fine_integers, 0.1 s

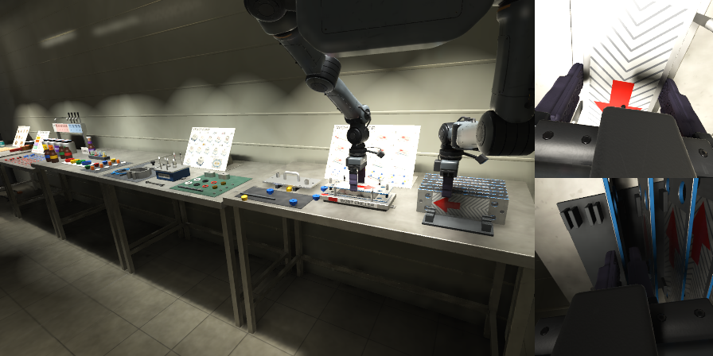R 404 -244 96, 0 0 -100, 96 -28 0, 14. L 517 56 77, -3 -1 -100, 96 -28 -2, 89. Base. Camera -701 33 505, 90 31 -30, 30 -95 -8
40441,-24447,9616,25098,18852,-58,1426,51733,5573,7690,-25070,-18771,395,8944,0,0,0

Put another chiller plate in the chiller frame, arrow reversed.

40349,-24393,9152,25090,18850,-28,1426,51845,5493,6729,-25064,-18775,330,8100,-3,-3,1
